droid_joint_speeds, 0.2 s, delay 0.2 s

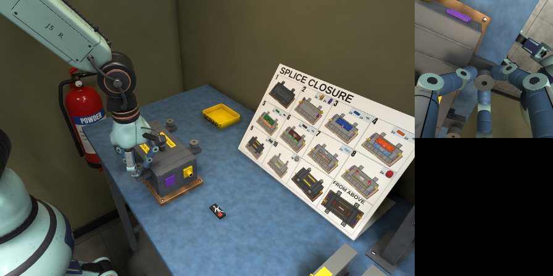R joints 15 -4 138 4 38 168, 268 -75 111, 0 0 -100, -100 10 0, 21, tips 0 -18 147, 16 9 147, -17 10 147. Torso joints 259. Base. Camera 121 -600 581, 46 66 -60, 81 -59 -2

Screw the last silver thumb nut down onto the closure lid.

[0.02, 0.01, -0.01, 0.05, 0.02, -2.15, 0.79, 0.000, 0.000, 0.000, 0.000, 0.000, 0.000, 0.000, 0.000, 0.000, 0.000, 0.000, 0.000, 0.00]
